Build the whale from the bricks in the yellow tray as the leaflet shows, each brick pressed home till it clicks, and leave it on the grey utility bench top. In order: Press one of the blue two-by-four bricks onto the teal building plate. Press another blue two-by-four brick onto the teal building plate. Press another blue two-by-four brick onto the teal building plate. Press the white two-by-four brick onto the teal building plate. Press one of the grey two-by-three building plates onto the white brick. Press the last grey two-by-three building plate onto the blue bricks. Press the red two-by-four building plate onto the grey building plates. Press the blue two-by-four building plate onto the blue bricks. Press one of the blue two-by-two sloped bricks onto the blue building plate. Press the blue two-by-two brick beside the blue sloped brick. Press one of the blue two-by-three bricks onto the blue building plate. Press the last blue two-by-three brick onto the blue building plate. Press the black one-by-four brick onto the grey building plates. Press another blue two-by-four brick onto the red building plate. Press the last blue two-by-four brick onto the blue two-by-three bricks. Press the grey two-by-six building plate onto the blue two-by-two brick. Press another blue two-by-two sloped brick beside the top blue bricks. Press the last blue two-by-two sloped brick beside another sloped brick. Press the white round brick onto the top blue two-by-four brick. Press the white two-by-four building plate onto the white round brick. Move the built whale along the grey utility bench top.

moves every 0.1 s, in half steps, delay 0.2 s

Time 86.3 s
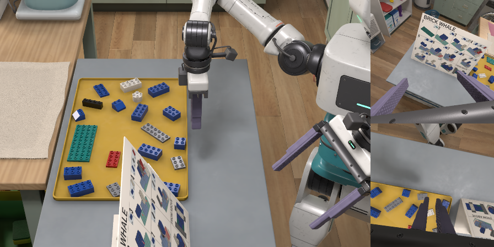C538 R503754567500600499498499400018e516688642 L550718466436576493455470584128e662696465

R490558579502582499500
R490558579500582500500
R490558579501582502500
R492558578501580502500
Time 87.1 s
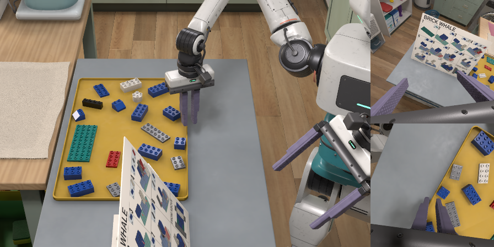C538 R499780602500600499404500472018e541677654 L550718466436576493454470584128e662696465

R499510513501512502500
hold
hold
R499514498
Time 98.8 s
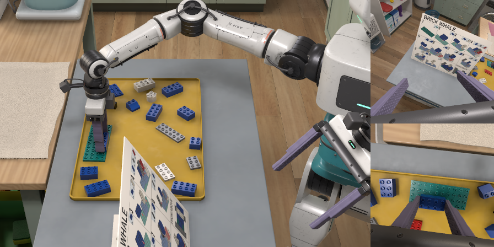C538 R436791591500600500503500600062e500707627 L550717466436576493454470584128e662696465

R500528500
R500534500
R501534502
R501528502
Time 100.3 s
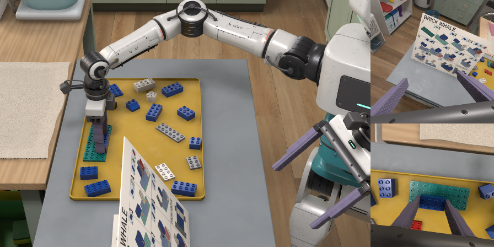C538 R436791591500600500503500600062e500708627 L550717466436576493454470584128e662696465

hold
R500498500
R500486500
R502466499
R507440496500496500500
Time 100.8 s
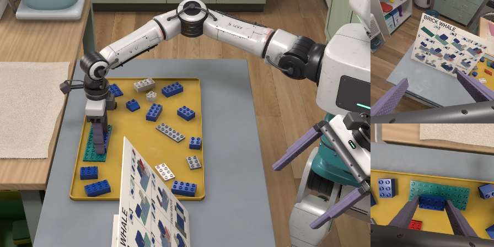C538 R436791591500600500503500600069e500708627 L550717466436576493454470584128e662696465

R517420489500488500500
R545426467502470499500
R573446447502454499500
R589472436499442498500
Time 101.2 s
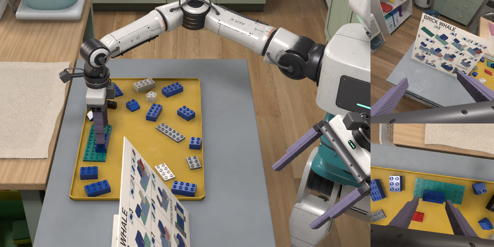C538 R438779590500600500499500600069e502701628 L550718466436576493454470584128e662696465

R598492430499434498500
R601500425499432498500
R600502423499432498500
R603502424501434497500
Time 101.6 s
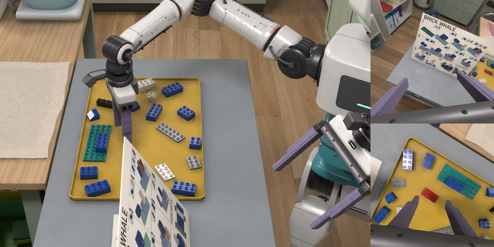C538 R456771576499600500457499590069e506693631 L550717466436576493454470584128e662696465

R603502424501434497500
R600502426499434498500
R595504429498436497500
R573516444498450497500
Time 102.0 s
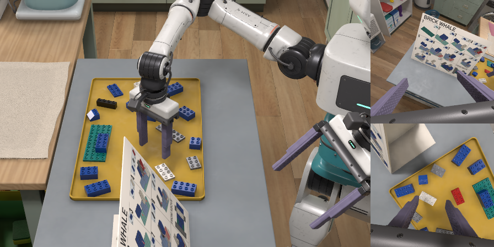C538 R479771560499600501418498558069e505693629 L550717466436576492454470584128e662696465

R548534461498468497500
R524556479496484498500
R509570492
R502556499
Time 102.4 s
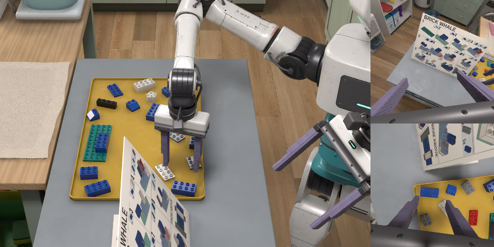C538 R495775548499600501403499523069e503690619 L550717466436576492454470584128e662696465

R500534500
R502516499500500500500
hold
hold
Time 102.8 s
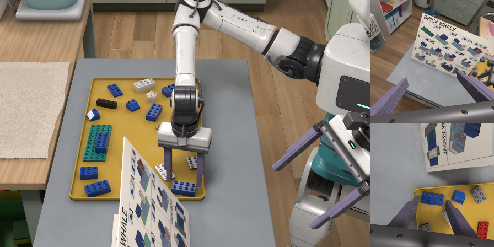C538 R496786547500600500402500521069e501693617 L550717466436576492454470584128e662696465

hold
R497504499
R497510499
R500514500
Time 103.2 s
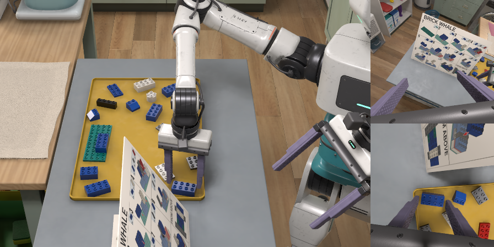C538 R496787547500600500402500521069e501693616 L550717466436576493454470584128e662696465

R500516500
R500516500
R500516500
R500512500
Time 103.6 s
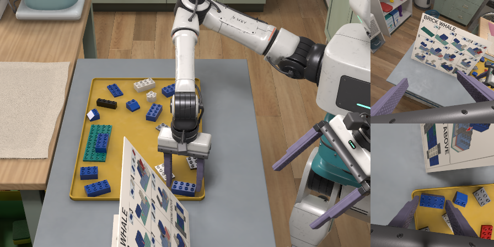C538 R496790547500600500402500521069e500693616 L550718466436576493454470584128e662696465

R500508500500500500460
R500504500500500500460
R500504500500500500460
R500502500500500500460
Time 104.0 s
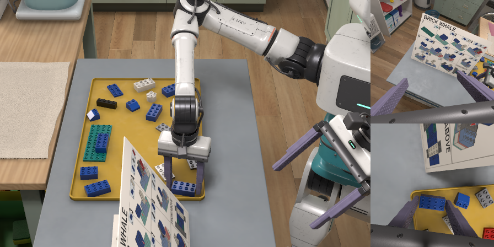C538 R496793547500600500402500521069e500694615 L550717466436576493454470584128e662696465

R500502500500500500490
R500502500500500500490
R500502500500500500490
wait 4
R500488500
R500470500
R500442500
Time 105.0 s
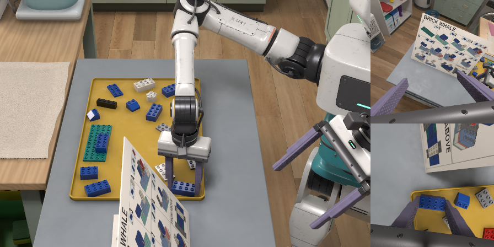C538 R496793547500600500402500521062e500694614 L550718466436576493454470584128e662696465

R500422500
R495420503500504500500
R483432511500510500500
R457462529502524499500
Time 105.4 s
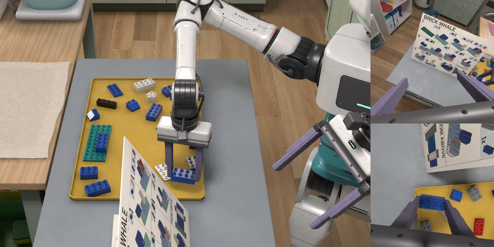C538 R496779547500600500402500521062e502691618 L550717466436576493454470584128e662696465

R429488548502540499500
R409500558500552500500
R401506564501558502500
R399514568504560502500
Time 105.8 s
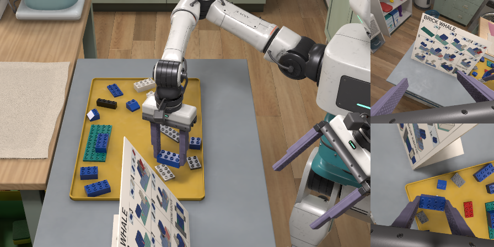C538 R484771554501600499410501543062e503693625 L550718466436576493455470584128e662696465

R397520569504558502500
R396524567501558502500
R396526567501560502500
R397528566502560503500
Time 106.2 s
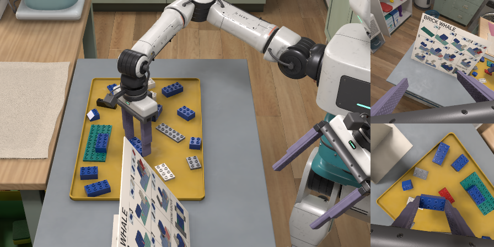C538 R462775569501600499438501578062e504698630 L550718466436576493454470584128e662696465

R401526564502556503500
R411524557502550503500
R422522549502544503500
R435518539502536503500e486490450
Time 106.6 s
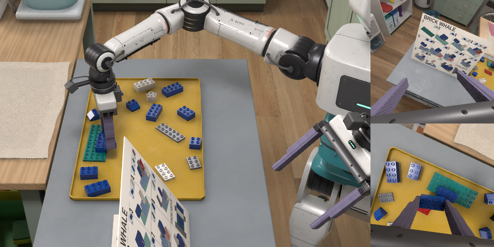C538 R440780583502600499478501597062e501704627 L550717466436576493454470584128e662696465

R455510526502524503500
R473506513499512503500
R489504505499504503500
R496500501
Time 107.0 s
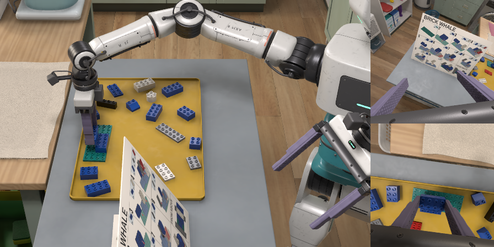C538 R429784591501600500501500600062e498703618 L550718466436576492454470584128e662696465

hold
hold
R500508500
R500514500502502499500
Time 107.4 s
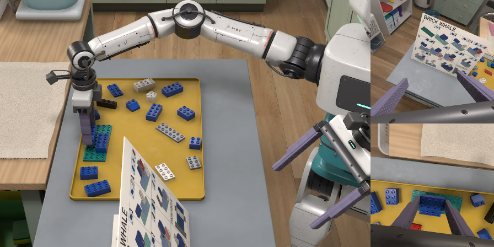C538 R428784591500600500502500600062e497704617 L550717466436576493454470584128e662696465

R500518500
R501518497
R502516499
R503516501
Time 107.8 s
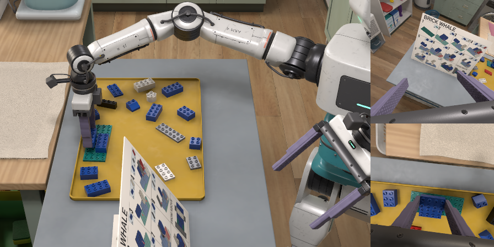C538 R428787591500600501503499600062e497704616 L550718466436576493454470584128e662696465

R503512501
R501508502
R500506500
R500510500
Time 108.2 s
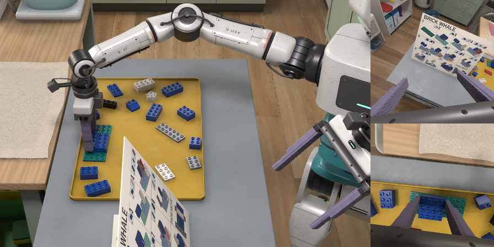C538 R428790591500600501503499600062e497705616 L550718466436576493454470584128e662696465

R500514500
R500522500
R500528500499500498500
R500534500
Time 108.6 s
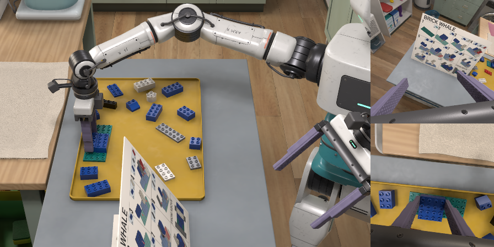C538 R428791591500600501503499600062e497706616 L550717466436576493455470584128e662696465

R500534500
R500528500
R500516500
R500504500
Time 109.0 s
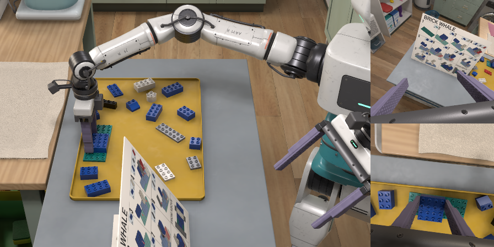C538 R428791591500600500503500600062e496706615 L551717466435576493455470584128e662696465

R500500500
hold
hold
hold
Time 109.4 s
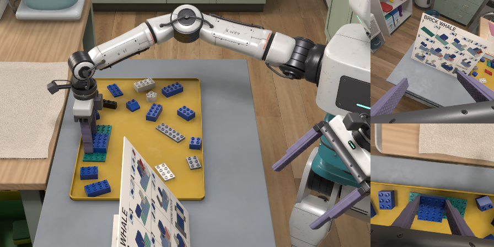C538 R428791591500600500502500600062e496706615 L550718466436576493454470584128e662696465

R500500500500500500510
R500500500500500500507
hold
hold
R500498500
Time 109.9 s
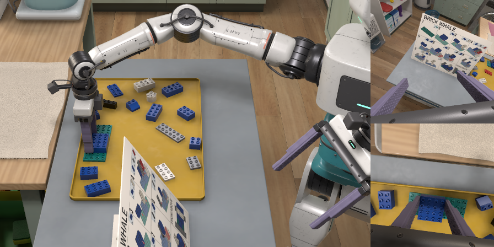C538 R428791591500600500503500600072e497706616 L550717466436576493454470584128e662696465

R500486500
R500476500
R503476501500498500500
R506484506500494500474
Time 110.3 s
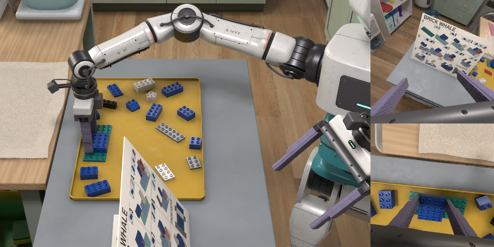C538 R428790591500600500503500600069e497705616 L550717466436576493454470584128e662696465

R513492513500490500500e508508533
R521498520500484500500
R522500522500480500500
R522500519500480500500e512506535
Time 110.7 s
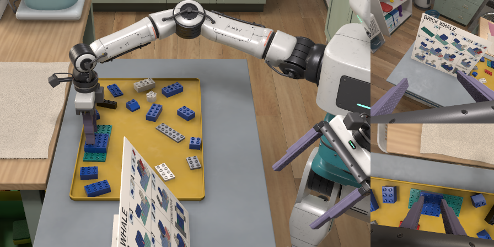C538 R430786593500600500498500600043e498705620 L550718466436576493454470584128e662696465

R523500516500480500500
R528498520500478500500
R537500530502470499500
R545502542502464499500e530438523
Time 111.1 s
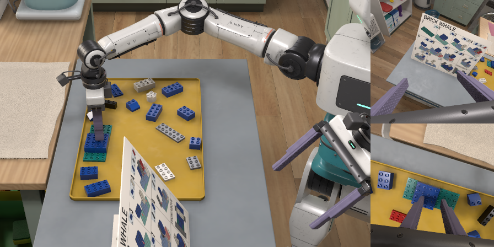C538 R434786597499600500483500598043e501706629 L550718466436576493454470584128e662696465

R548502547499462498500e534438523
R551500548499458498500
R568500563502442499500
R589502583502426499500
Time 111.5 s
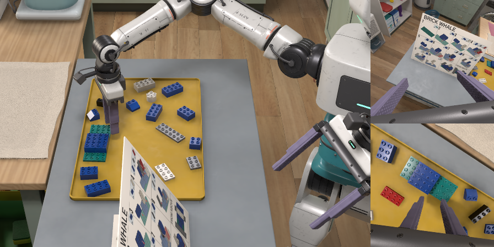C538 R444786605499600500458500591043e508694635 L550718466436576493454470584128e662696465

R597502587499420498500
R593504582501422497500
R566504559501444497500
R538502535501468497500
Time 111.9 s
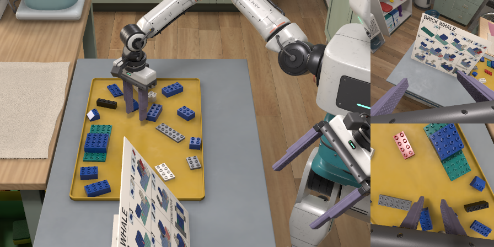C538 R462787621499600500418499557043e523683646 L550717466436576493455470584128e662696465

R516500516502484499500
R503500505502496499500
hold
R500500500
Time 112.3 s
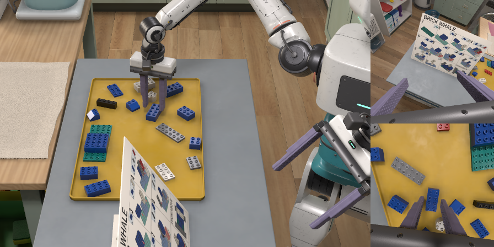C538 R472787630499600499405499530043e533680652 L550718466436576493454470584128e662696465

hold
R500504500
R499510498
R499514498
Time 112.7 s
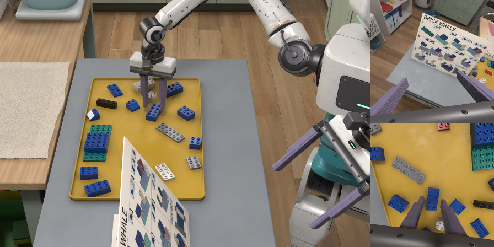C538 R472787630500600500405500530043e533680651 L550718466436576493454470584128e662696465

R500516500
R500516500
R500516500
R500512500
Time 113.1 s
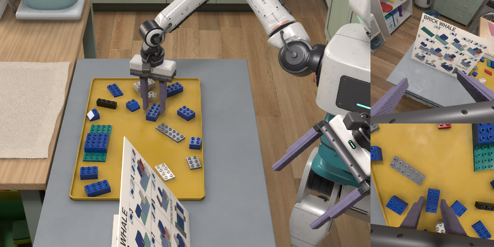C538 R472790630500600500405500530043e531681651 L550717466436576493454470584128e662696465

R500508500500500500460
R500506500500500500460
R500504500500500500460
hold
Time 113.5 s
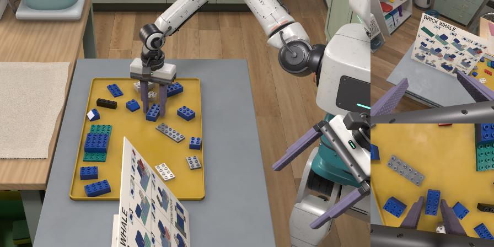C538 R472793630500600500405500530043e530682651 L550717466436576493454470584128e662696465

R498500501500500500465
hold
hold
hold
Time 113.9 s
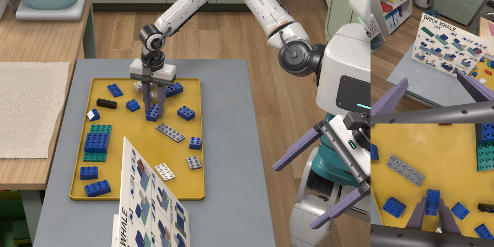C538 R472793630500600500405500531031e530682651 L550718466436576493454470584128e662696465

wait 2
R502482499
R500466500
R496460498500498500500
R484462491500496500500
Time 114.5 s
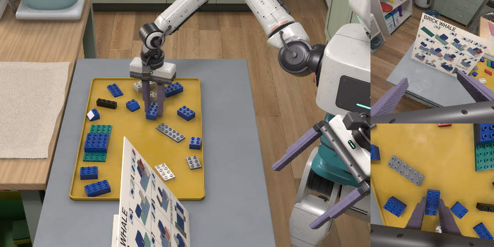C538 R472790630500600500405500530031e530682651 L550718466436576493454470584128e662696465

R453478473502490499500
R421494454501484497500
R399502442500480500500
R387502436499478503500
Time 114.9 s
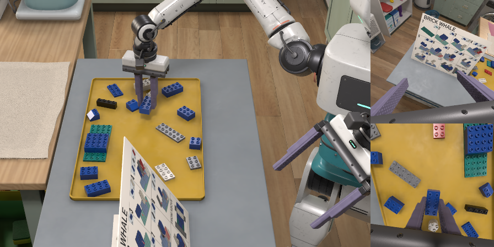C538 R465784626500600500403500525031e529681650 L550717466436576492454470584128e662696465

R387500436501478502500
R396500442501478502500e424608447
R427504460499484503500e450592461
R459502479e477554477
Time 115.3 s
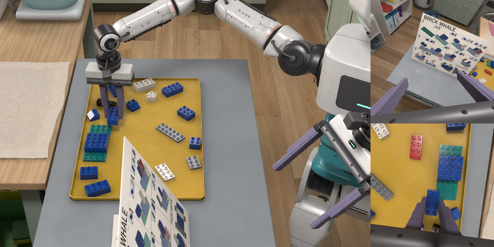C538 R440784612502600500400502508031e510697640 L550717466436576492454470584128e662696465

R482498491502498503500
R495498496501498502500
hold
hold
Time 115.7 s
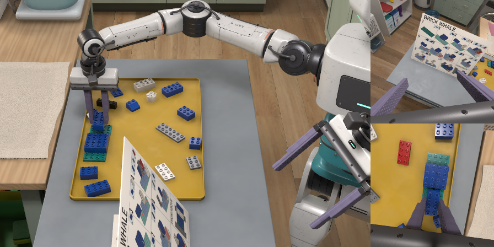C538 R433784607500600500400500503031e503712633 L550717466436576492454470584128e662695465

R500506500
R500514500
R500518500
R500518500
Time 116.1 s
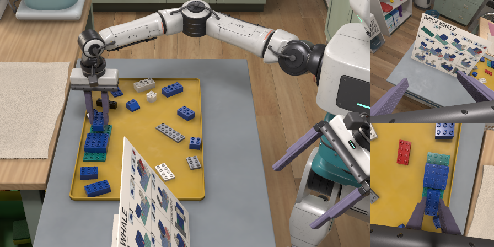C538 R433785608500600500400500503031e503712634 L550718466436576493454470584128e662696465

R500516500
R499516498
R499512498
R500508500
